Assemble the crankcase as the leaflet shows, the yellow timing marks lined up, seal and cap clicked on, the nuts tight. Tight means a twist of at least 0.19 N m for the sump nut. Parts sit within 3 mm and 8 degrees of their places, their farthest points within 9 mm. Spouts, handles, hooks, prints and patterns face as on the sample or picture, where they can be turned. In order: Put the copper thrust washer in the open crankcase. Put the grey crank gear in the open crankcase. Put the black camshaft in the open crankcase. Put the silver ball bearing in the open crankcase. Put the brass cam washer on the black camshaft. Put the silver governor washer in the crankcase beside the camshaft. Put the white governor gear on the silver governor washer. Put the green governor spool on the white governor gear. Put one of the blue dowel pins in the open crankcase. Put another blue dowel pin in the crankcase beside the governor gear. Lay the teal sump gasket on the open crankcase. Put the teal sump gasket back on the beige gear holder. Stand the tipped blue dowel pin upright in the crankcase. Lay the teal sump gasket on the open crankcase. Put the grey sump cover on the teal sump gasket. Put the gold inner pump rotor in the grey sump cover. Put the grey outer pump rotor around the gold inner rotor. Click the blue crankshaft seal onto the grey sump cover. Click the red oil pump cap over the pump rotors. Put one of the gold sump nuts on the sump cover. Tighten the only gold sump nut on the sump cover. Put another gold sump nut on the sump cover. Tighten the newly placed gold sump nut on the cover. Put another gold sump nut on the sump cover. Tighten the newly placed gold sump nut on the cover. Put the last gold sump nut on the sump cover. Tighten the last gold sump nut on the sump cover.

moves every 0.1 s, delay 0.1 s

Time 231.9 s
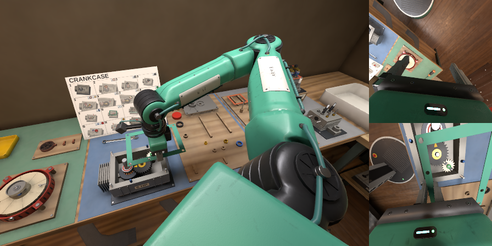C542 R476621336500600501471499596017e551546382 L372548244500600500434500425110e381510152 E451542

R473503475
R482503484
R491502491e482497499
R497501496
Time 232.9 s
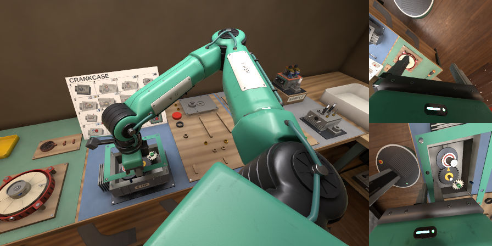C542 R465622327500600501471499596017e536545382 L372548244500600500434500425110e381510152 E451542

hold
hold
hold
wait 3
R501505500
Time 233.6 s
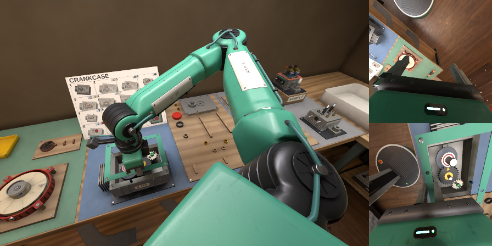C542 R465622327500600501471499596017e536545382 L372548244500600500434500425110e381510152 E451542

R501510500499500500500
R500516500
R500518500
R501515499
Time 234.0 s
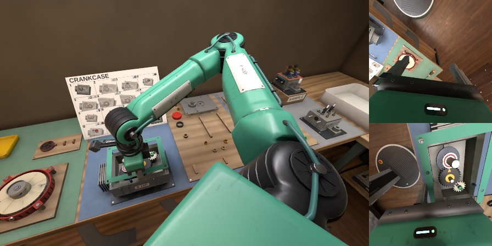C542 R465628327500600500471500596017e535548383 L372548244500600500434500425110e381510152 E451542

R501510499
R501510499
R501512500
R501511500
